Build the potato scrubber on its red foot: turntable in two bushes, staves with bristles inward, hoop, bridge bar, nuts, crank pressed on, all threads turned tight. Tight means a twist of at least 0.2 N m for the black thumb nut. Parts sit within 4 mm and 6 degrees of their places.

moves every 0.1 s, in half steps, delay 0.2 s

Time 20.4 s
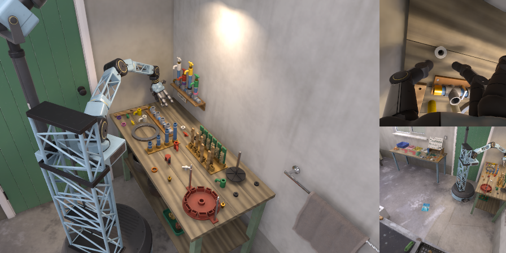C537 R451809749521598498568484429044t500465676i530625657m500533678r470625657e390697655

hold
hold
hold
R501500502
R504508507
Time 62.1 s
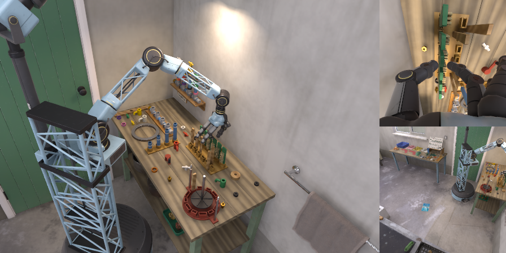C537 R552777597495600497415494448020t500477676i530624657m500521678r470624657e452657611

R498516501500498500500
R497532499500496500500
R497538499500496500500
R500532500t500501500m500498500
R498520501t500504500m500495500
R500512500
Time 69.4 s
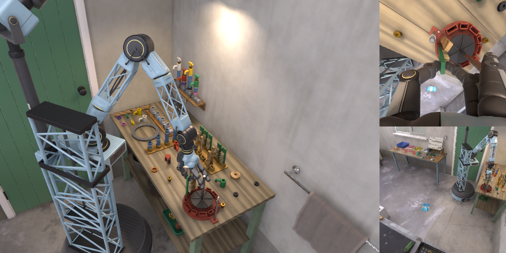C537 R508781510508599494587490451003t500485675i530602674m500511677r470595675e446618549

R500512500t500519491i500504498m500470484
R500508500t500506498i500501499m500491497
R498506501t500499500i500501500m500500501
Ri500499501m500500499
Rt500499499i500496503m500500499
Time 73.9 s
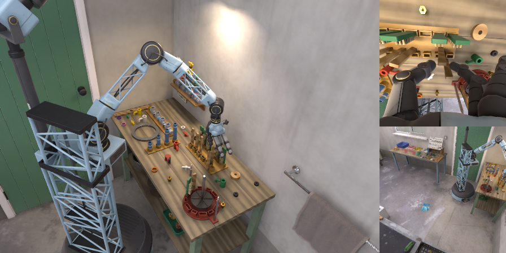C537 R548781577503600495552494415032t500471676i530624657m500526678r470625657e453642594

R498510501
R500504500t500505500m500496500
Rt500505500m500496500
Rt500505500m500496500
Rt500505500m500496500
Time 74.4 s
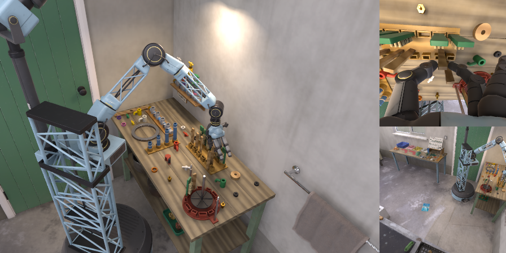C537 R548785577503600495552494415023t500476676i530624657m500522678r470625657e455645595

Rt500505498i500499501m500492497r500499501
Rt500515493i500496504m500476489r500494505
Rt500525488i500493506m500462480r500493506
Rt500527486i500491507m500459477r500492506
R500500500t500527487i500491507r500492506
R500488500i500494505r500492506
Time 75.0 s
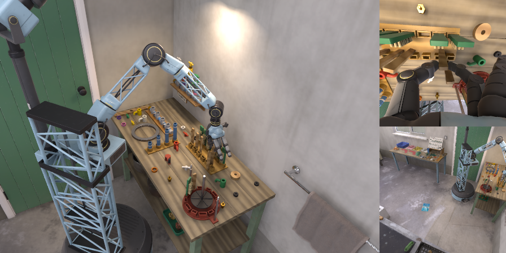C537 R548785577503600495552494415016t500480675i530621661m500520677r470620661e455645595

R500468500i500497502r500492505
R501446497r500492505
R501430494500498500500i500498501r500492505
R506434480500490500500i500497502r500492505
R512448456500480500500i500496502r500492505
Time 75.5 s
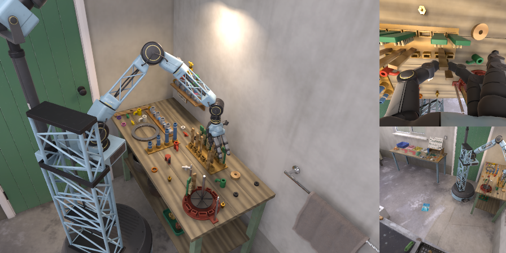C537 R548780577503600495552494415015t500481675i530609670m500520677r470608669e453642594

R519470426500468500500
R526484404500458500500e527486439
R528492389500452500500i500496502
R529492386500450500500i500495502
R525492384500448500500
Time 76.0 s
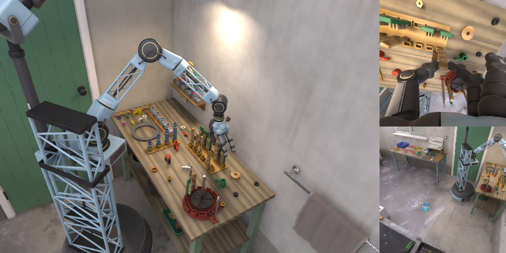C537 R551769564504600496568494427015t500481675i530604672m500520677r470599675e453635584

R519492383499448498500i500495502
R510494384499448498500i500495502
R500492383499448498500
R490490382500446500500
R480490384500446500500
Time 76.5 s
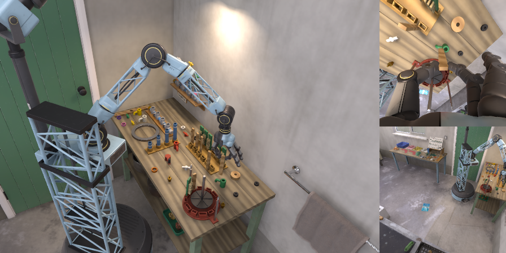C537 R557767535506600498593494465015t500481675i530597675m500520677r470598675e461632563

R472492387500448500500
R463492388499450498500
R457494390499450498500
R454492392498450501500
R453494397498452501500
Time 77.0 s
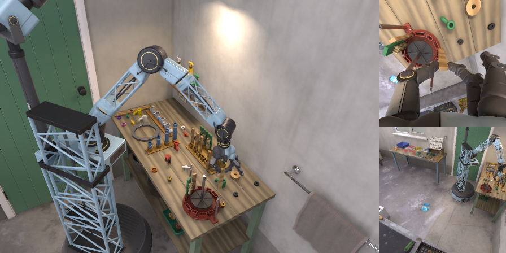C537 R552765506506600501599494510015t500481675i530595676m500520677r470598675e461627541

R456498407498456501500
R467514426500466500500
R480538454500478500500
R492554481500488500500
R497554495
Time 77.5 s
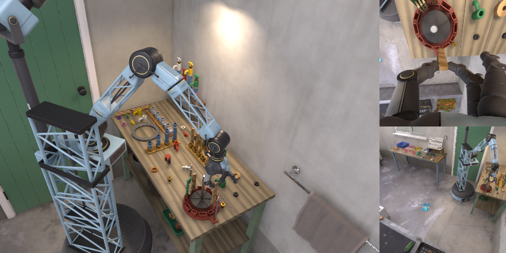C537 R541765482506600503588494547015t500481675i530595676m500520677r470598675e457624524

R497536499
R499520498
hold
R500500500
hold
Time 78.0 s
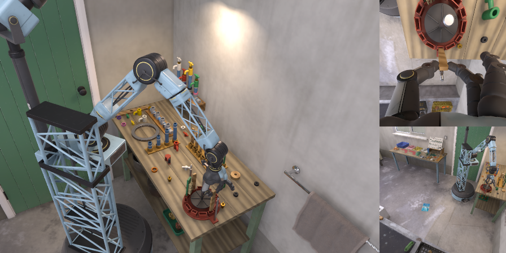C537 R540776480505600503585494552015t500481675i530595676m500520677r470598675e461628520

hold
R500502500
R498506501500502500500
R497510499500504500500
R497512499
R499512498
R500512500
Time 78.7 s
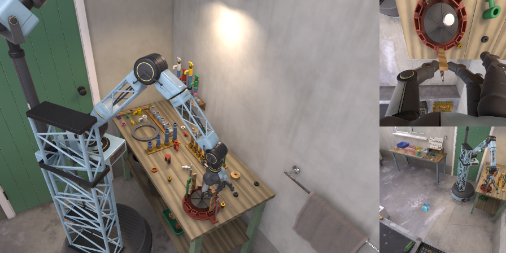C537 R539777480505600503586494551015t500481675i530595676m500520677r470598675e462629520

R500512500
R498512501
R498512501
R500512500
R500512500
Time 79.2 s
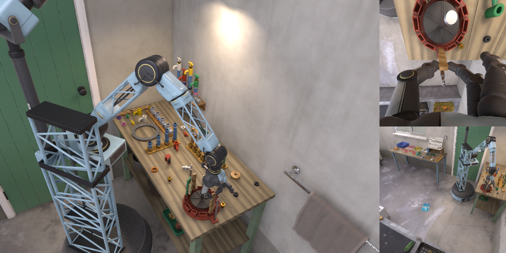C537 R539780479505600503586494550015t500481675i530595676m500520677r470598675e463630519

R500512500
R500512500
R500510500t500515494m500476490
R500508500t500501500m500497500
Rt500499500m500501500
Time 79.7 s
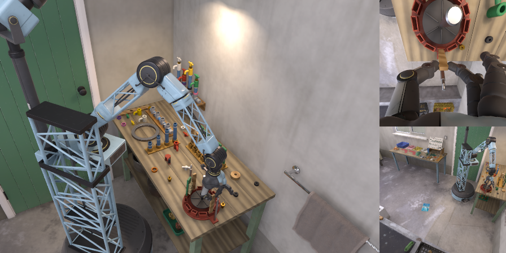C537 R539783479506600503586494550015t500481675i530595676m500520677r470598675e465632518

R498502501
Rt500500499m500500499
Rt500499499m500500499
Rt500497500m500502500
Rt500497500m500503500
Rm500502500
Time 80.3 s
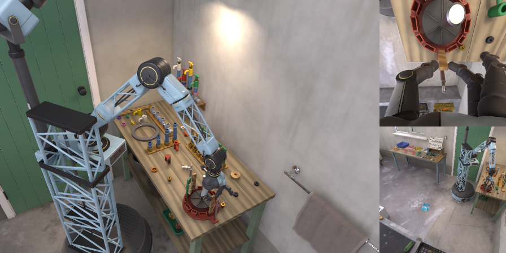C537 R539785479506600503586494550021t500478675i530595676m500522677r470598675e466632518

Rt500497500i500512494r500511494
R500498500i500517491r500515491
R500480500t500497501i500517490m500501501r500515491
R500458500t500500501i500521485m500500501r500518486
R500440507t500503501m500497501e474474522
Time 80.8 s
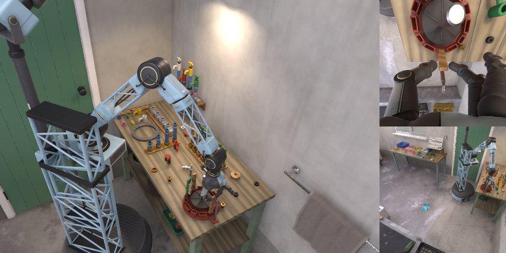C537 R539784479506600503586494550027t500474675i530604672m500525677r470607671e466632518

R505434518t500506498i500509493m500491497r500508493
R513444546t500501500i500503497m500499500r500504497
R520456575t500502499m500497499
R525468598t500510497i500496503m500485495r500496503
R530472609t500500501i500501499m500501501r500499500
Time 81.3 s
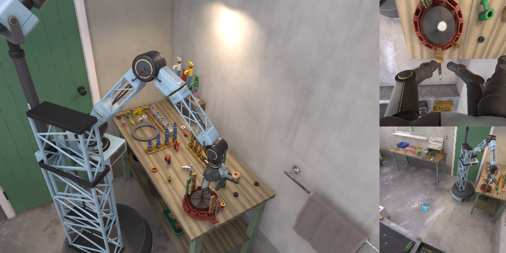C537 R540771483506600503586493550019t500477675i530624658m500520677r470624658e459626523

R529474610500498500500m500504502r500503497
R528476613r500505496
R529480615
R531486614t500499500m500501500r500505496
R531494614r500502498
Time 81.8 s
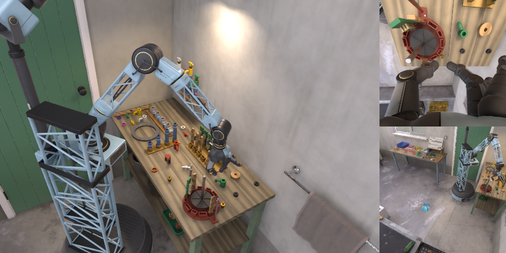C537 R547764509506600503586494551019t500478676i530624657m500520678r470621661e457624537

R531500614
R530508616r500502498
R531514614
R530520612501498502500
R530524612
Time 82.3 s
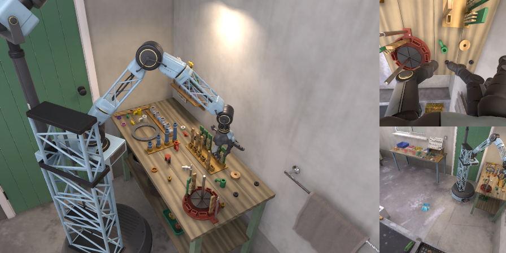C537 R555763538506600503586494551020t500477676i530624657m500521678r470622659e458626550

R530526612
R527528609
R523528590
R519528569
R511532538e514522525
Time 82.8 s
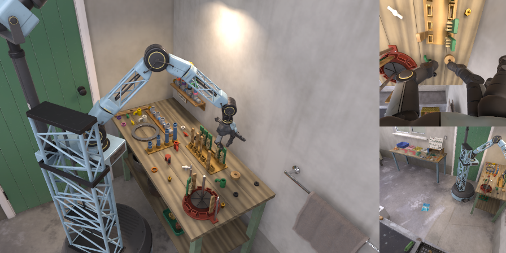C537 R563769566504600503586495552020t500477676i530624657m500521678r470623659e464635563

R504536517e513518516
R500528500e508510505
R499514498e502504499
Re499500498
hold
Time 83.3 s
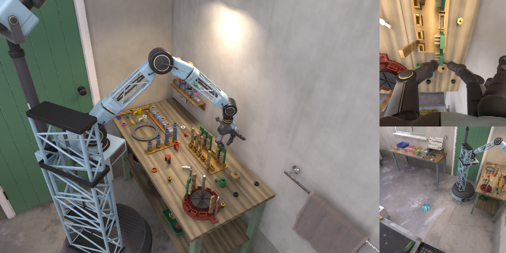C537 R565777576505600503585495552020t500477676i530625657m500521678r470623659e468641569

hold
R499518498
R497534499500498500500
R497540499
R500530500t500502500m500499500r500502498
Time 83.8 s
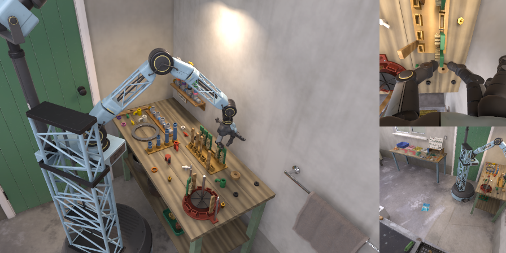C537 R565779576505600503585494552020t500477676i530625657m500521678r470623659e468641569

R498518501t500505500m500495500
R498512501
Rt500505500m500495500
Rt500505500m500495500
Rt500505500m500495500
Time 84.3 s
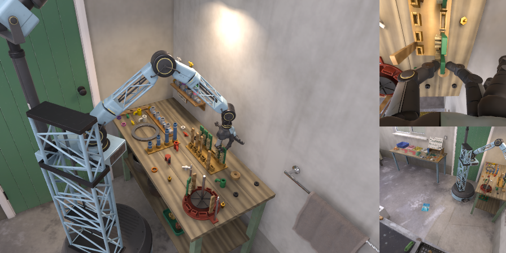C537 R565785576505600503585494552012t500481676i530625657m500517678r470622659e470644569

R500500500t500505500m500495500
Rt500509496i500497503m500485493r500501499
Rt500519490i500494505m500470483r500497502
Rt500527484i500493506m500459473r500494505
Rt500526485i500492506m500460475r500492506
Rt500527486i500492506m500459475r500494504
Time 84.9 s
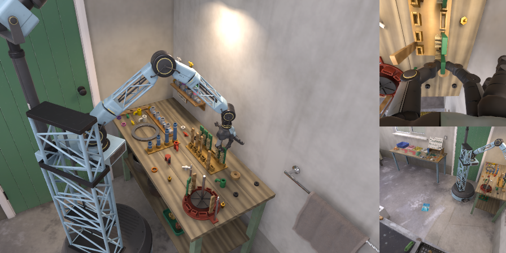C537 R565785576505600503585494552004t500485676i530622659m500513678r470620661e471644569

R500488500t500526486i500492506r500496503
R500470500i500492505r500499501
R497454495500498500500i500492505
R489446486500492500500i500492505
R478448466500482500500i500492505
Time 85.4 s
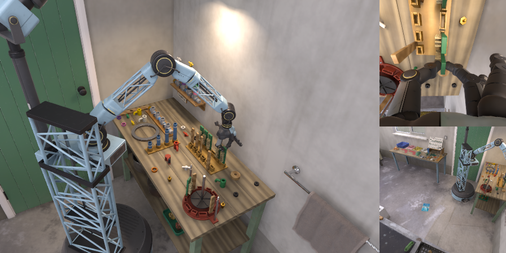C537 R565783576505600503585494552003t500486675i530610668m500513677r470608671e470643569

R461456444500470500500i500492504
R450464427500462500500i500493504r500499500
R444464417500456500500
R443462415500454500500i500496502r500499500
R442462414498454501500i500498501r500495503
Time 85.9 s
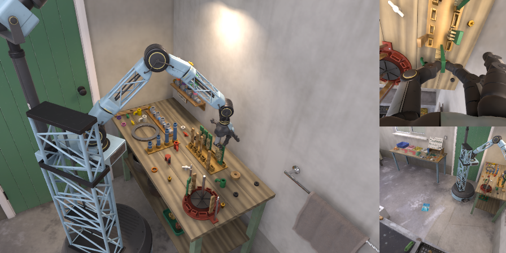C537 R558772566505600504574493567003t500486675i530599674m500513677r470608670e462632560

R442464414498454501500r500493504
R442464414499454503500
R443464413499454503500
R443464415498454501500
R444464417498454501500i500499500r500498501
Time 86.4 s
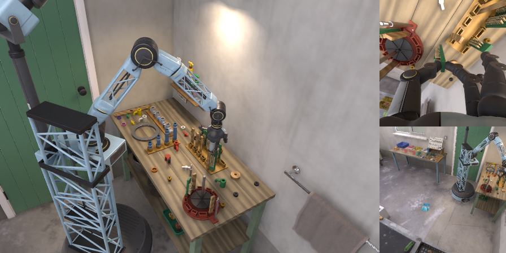C537 R543763545503600506541494591003t500486675i530596676m500513677r470601674e451620543

R447466422500456500500
R456476433501464502500
R468492454499476503500
R483510473498486501500
R493526490
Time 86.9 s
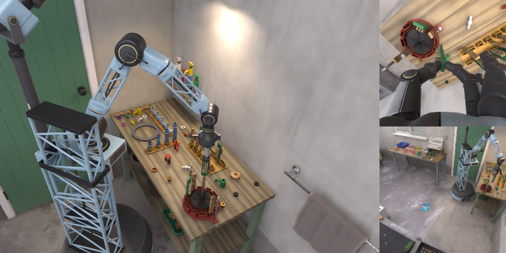C537 R530755525501600507504493600003t500486675i530594676m500513677r470599675e440613530

R498526497
R501516502
R501504502
hold
hold
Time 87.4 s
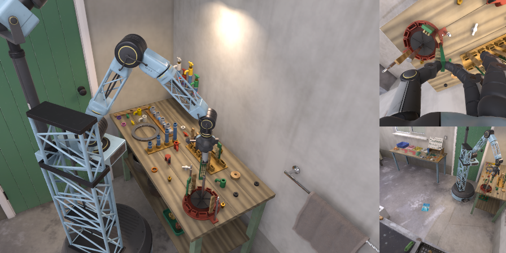C537 R527759521500600506498494600003t500486675i530595676m500513677r470599675e441613529

hold
R503520498499506503500
R508542497499510503500
R508566497499508503500
R502572499500504500500
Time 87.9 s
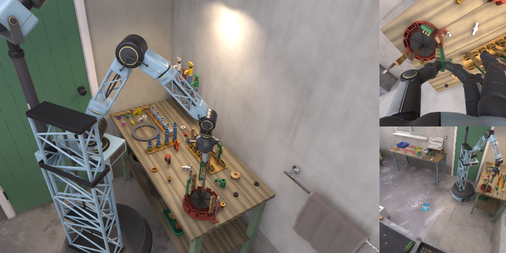C537 R528761521499600506500494600003t500486675i530595676m500513677r470599675e442614529

R497568499
R500552500
R500528500
hold
R498500501
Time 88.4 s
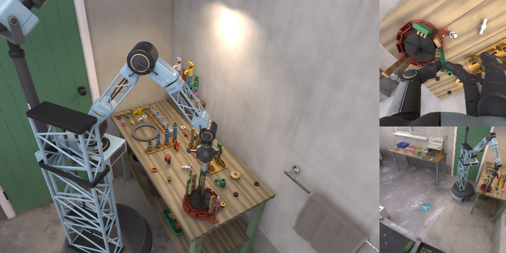C537 R529777521499600506503494600003t500486675i530595676m500513677r470599675e453621528

hold
hold
R500502500
R500506500
R500510500
R500512500
